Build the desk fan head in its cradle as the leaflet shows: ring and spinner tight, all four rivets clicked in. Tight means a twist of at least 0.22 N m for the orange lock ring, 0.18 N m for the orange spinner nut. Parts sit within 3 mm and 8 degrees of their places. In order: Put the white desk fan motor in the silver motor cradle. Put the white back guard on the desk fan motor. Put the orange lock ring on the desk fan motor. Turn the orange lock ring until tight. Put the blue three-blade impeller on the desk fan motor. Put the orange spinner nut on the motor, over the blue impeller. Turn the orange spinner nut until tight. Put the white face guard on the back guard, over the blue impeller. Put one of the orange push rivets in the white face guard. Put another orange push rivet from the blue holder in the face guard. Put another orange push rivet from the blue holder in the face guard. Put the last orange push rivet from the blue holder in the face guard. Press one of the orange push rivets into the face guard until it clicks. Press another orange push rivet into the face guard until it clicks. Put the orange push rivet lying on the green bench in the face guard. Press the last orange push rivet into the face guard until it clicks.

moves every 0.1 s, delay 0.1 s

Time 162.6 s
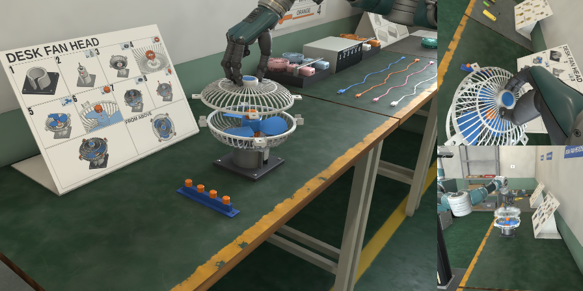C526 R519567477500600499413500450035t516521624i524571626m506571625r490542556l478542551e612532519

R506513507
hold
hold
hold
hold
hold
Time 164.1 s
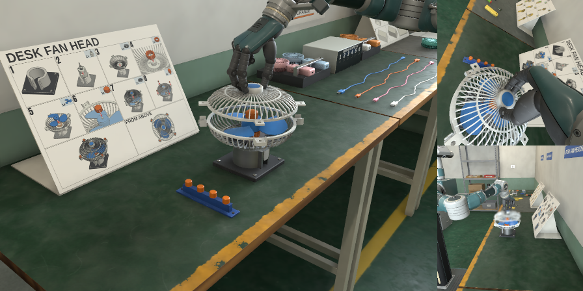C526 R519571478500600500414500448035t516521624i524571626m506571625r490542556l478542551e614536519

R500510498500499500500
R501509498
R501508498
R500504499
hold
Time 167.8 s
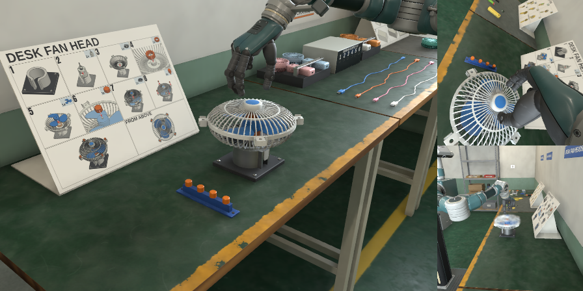C526 R519571478500600499415500447057t515510624i523585626m506578624r490540564l478539558e614536519

Rt501481499i494518498m500469461r500500501l500500501
Rt500487498i495511498m503483464r500500501
Rl501500501
hold
Rm500500497
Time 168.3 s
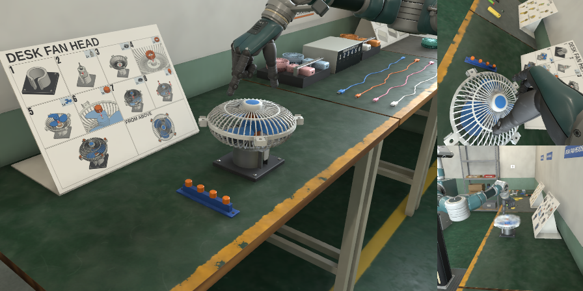C526 R519571478500600499415500447070t515488623i516604624m506544576r490540566l479539559e614536519

R499499496t500502501i499498501
R494496487501500500500t500508501i499492501
R488493474501501501500t500512501i500488501
R485497456501508500500t500513501i500488500
R486503443500515500500i500490500e467490487
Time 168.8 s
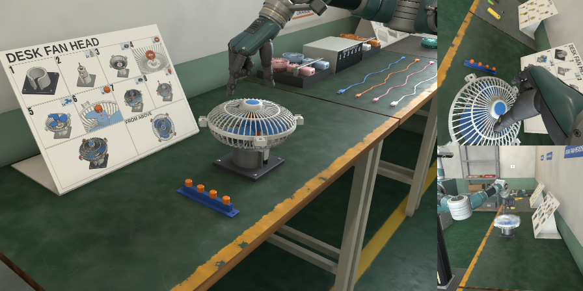C526 R515569470500600500414500449056t515497624i515593626m507544574r490540566l479539559e606534516

R487507437500518501500i500489500
R488511437500519501500t500503498i500489500
R488520441500518500500t500508499i500489500
R488529448500516500500t500510500i500488500
R492543463499512500500t500511500i500494500e472521477
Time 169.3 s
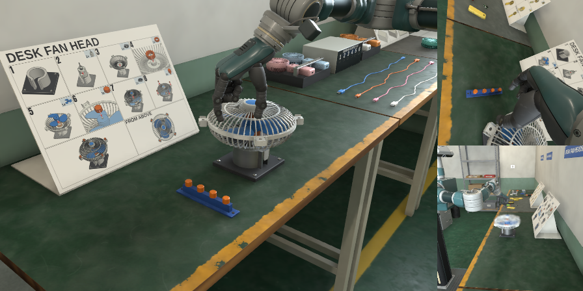C526 R507578436500600501402501482032t515511624i515573626m507544574r490540566l479539559e584534504

R496552478499507501500t500510500i500495500
R499547490500503501500t500510500
R500535495t500500499i500496499
R500519498t500506499i501490498m500500499r500500499l500501499
Rt500504500i500499500m499500500r500500501l500500501
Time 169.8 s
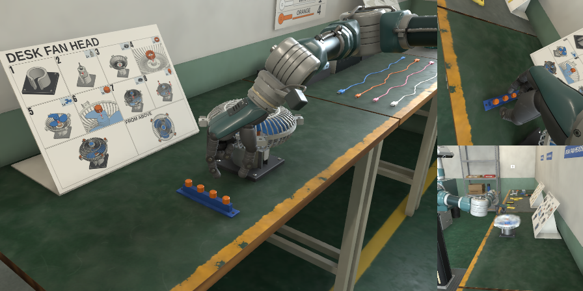C526 R506599430500600501401500488020t515521624i515567625m507544574r490540566l479539559e580547499

Rt500503501i500503501m500500501l500500501
Rt500501500i500501500m500500501r500500501
R500501499t500501500i500502500
R500506499500501500500
R499512498
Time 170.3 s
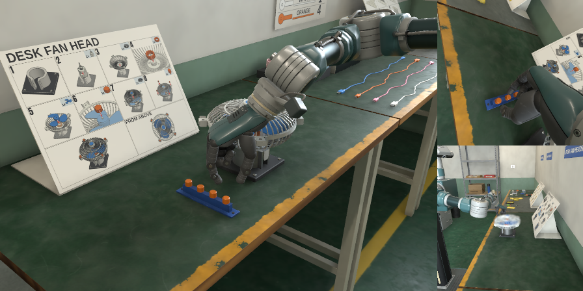C526 R506600430500600501401500489015t515525624i516567625m506544574r490540567l479539560e581547499

R498516498499501500500
R499518498e500508497
R500517498
R500512498
R500507499
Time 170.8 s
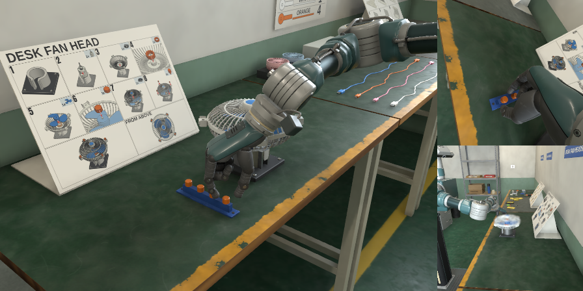C526 R505608430500600500401500490015t515526624i516568625m506544574r490540567l479539560e581552498

hold
hold
hold
Rt500505500i500496500
hold
Rt500505500i500495500
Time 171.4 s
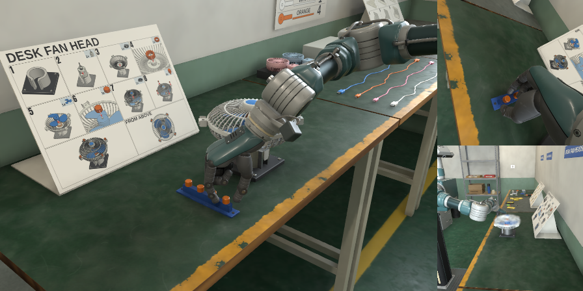C526 R505609430500600500401500490009t515530624i516564625m506544574r490540567l479539560e581552498

Rt500504500i500495500
Rt500504500i500495500
Rt499504500i500495500
Rt499504500i500495500
Rt500503499i500496499r500500499
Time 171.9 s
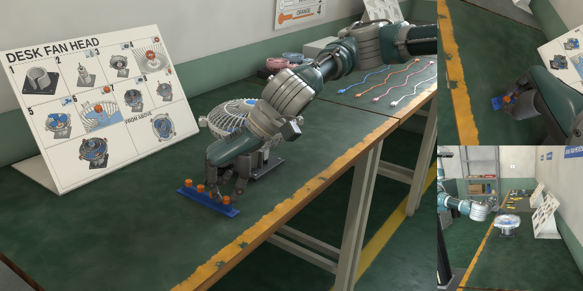C526 R505609430500600500401500490003t515533625i516559626m506544574r490540567l479539560e581552498

Rt501508497i501492497m500500498r500500497l500501498
Rt502513495i502487494m500500497l501500497
Rt502513495i503486494m500500497r500500497l501500497
R501500499t502514496m500500497r500500497l501501497
Ri502487496m500500497r500500497l501500497
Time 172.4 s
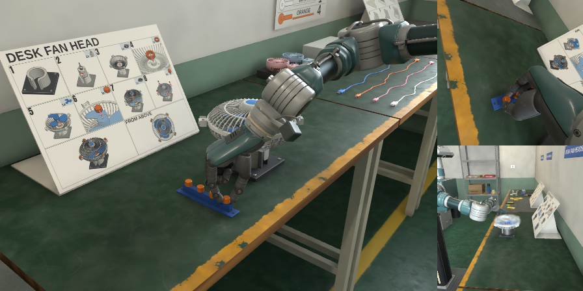C526 R505609430500600500401500490001t515535624i517558625m506544570r490540562l479540556e581552498

Rm500500497r500500497l500500498
Rm500500497r500500497l500500498
hold
Rm500500497r500501498l500501498
R500501500
Rm500500497r500501498
hold
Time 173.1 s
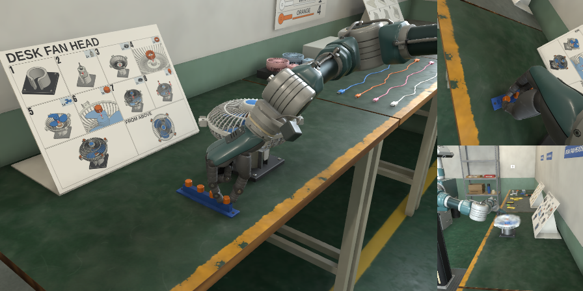C526 R505609430500600500401500490001t515535624i516558625m507544565r490541558l479541552e581552498

Rm500501498r499501499l500501499
hold
R501499499
R501487499501501499500r500502499
R501471499
R502454500
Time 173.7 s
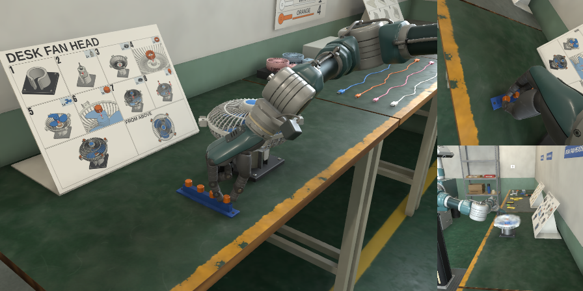C526 R505603430500600500400500491002t516535624i516558626m507545563r490543556l478542551e580549498

R504444504e500466508
R510445512e508465513
R518453522e521472521
R527468534e535481528
R532483540
